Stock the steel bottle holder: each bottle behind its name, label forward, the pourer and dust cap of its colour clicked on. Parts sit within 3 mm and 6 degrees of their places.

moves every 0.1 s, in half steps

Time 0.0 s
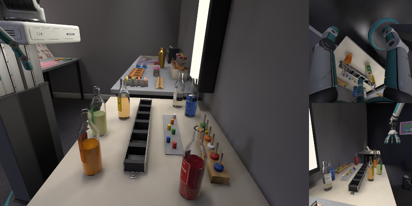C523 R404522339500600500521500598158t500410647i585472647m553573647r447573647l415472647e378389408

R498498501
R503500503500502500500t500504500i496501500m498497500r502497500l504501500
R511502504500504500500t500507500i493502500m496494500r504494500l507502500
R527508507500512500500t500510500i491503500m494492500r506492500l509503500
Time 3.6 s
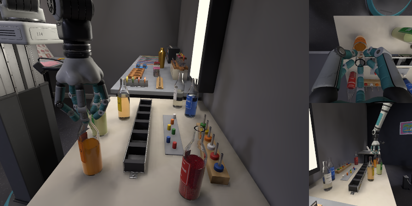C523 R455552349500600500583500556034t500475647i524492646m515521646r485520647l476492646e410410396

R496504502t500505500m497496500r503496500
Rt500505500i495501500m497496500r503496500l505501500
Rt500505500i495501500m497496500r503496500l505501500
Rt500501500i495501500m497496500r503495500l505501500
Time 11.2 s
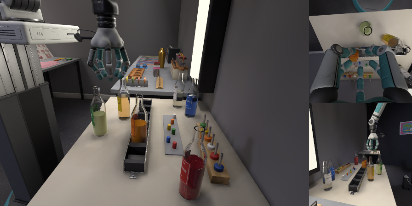C523 R459536394500600500585500552050t500467647i531490646m519527647r481527646l469490646e405394422

R417522540501490502500
R430524534500492500500
R455522521
R480514509
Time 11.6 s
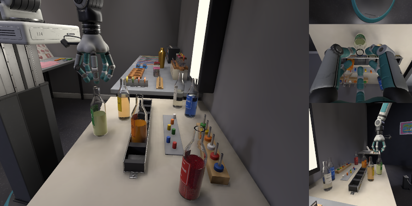C523 R447541400501600500583499556050t500467647i531490646m519527647r480527646l469490646e400391424

R494506501501498502500
hold
R497500499500500500500
hold
R498498501
R498500501t500502500i499500500m499498500r501499500l501500500
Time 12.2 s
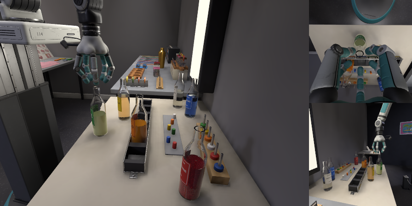C523 R447542400500600500582500557050t500467647i531490646m519527647r480527646l469490646e401391424

R497512497t500505500i496501500m497496500r503496500l504501500
R496528495t500505500
R497542497t500505500i496501500m497496500r503496500l504501500
R497550499t500505500i496501500m497496500r503496500l504501500
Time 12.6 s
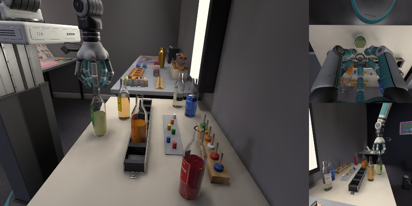C523 R446548400500600500583500557040t500472647i528491646m516523647r483523646l472491646e406394421

R497538499t500505500i496501500m497496500r503496500l504501500
R497518499t500505500i496501500m497495500r503496500l504502500
R497504499t500505500i496501500m497495500r503496500l504502500
Rt500505500i496501500m497495500r503496500l504502500
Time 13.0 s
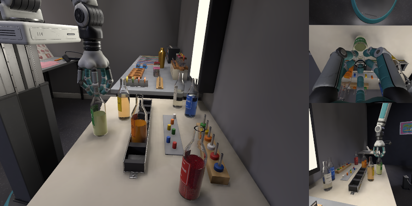C523 R446553399500600500582500557029t500478647i523492646m513518647r486519647l477493647e410397419

Rt500501500i496502500m497495500r503496500l505501500
Rt500499500i496502500m497495500r503496500l505501500
Ri496502500m499499499r503496500l505501500
Ri499500500r503496500l505502500
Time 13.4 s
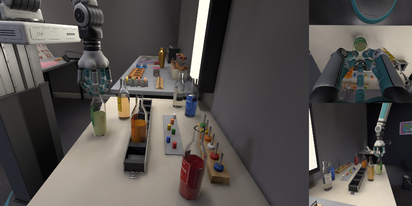C523 R446553399500600500582500557023t500478647i520493647m511515648r489514647l481494647e410397419

Rt500502499m498498498r501499499l501501499
Rt500506497i492503496m494492496r504495496l507502496
Rt500510495i486505493m491488493r507491493l511504493
Rm491488493l512504493
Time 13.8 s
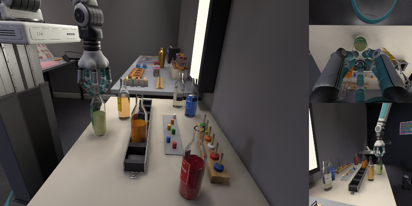C523 R446553399500600500582500557020t500479646i519494647m510514647r490513646l483494646e410398419

Rr507491494
Rm493489494
R497494499
R497484499
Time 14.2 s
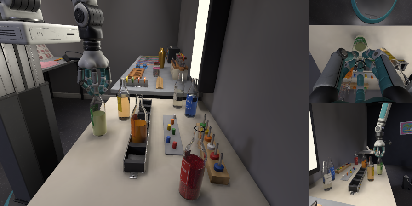C523 R446553399500600500582500557020t500479646i519494647m510514647r490513646l483494646e410397419

R507464506t500509496i487504493m492488493r508491494
R524438513t500510496i485504492m491487492r509490493l513504493
R546430523t500511494i483505490m490485490r510488491l515505491
R569442535500498500500t500512494i482505490m490484490l516505491
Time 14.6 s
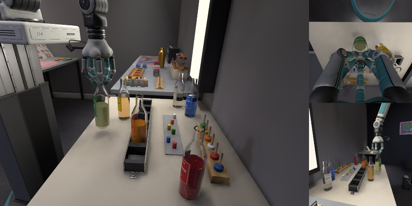C523 R452542402500600500582500557020t500480647i519494646m510514647r490513646l483494646e404392424

R585462542
R591478546
R589486545
R585490542
